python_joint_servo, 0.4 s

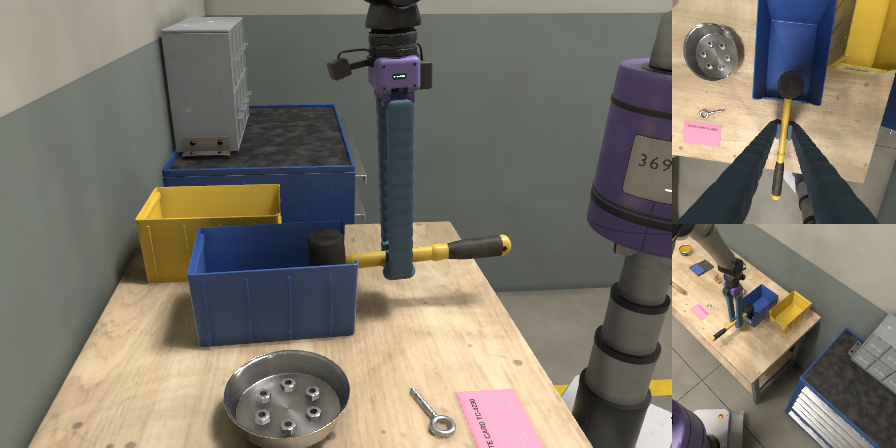R joints 24 47 107 3 30 17, 635 -253 88, -4 4 -100, -68 -73 0, 13. Torso joints 389. Camera 1260 162 494, -69 -59 -42, -65 76 0
arm.servo_j([0.412, 0.816, 1.865, 0.049, 0.516, 0.295])
arm.gripper.move(0.013)
torso.move(0.389)

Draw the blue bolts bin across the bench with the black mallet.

arm.servo_j([0.383, 0.759, 2.040, 0.064, 0.419, 0.283])
arm.gripper.move(0.000)
